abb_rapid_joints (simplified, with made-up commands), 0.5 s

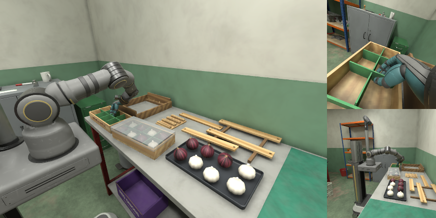R joints 9 73 52 76 -5 53 -56, 411 305 801, -48 4 -88, 6 100 1, 13, tips 12 26 104, 18 52 105, 3 52 105. Torso joints 522. Base. Camera 43 -596 1204, 62 69 -38, 73 -68 -4
MoveAbsJ [9.1,73.0,52.1,76.4,-5.1,52.6,-56.1], v10, fine, tool0;
g_MoveTo 12.9;
Set_thumb [12.2,26.4,104.3];
Set_index [17.9,52.0,105.3];
Set_middle [3.2,51.8,104.9];
Set_torso [522.0];
Set_base [0.0,0.0,0.0];

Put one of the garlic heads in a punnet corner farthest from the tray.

MoveAbsJ [15.7,64.2,54.2,84.2,-2.9,52.3,-52.9], v100, fine, tool0;
g_MoveTo 37.6;
Set_thumb [12.2,12.7,104.3];
Set_index [17.9,66.7,105.4];
Set_middle [3.2,66.6,104.9];
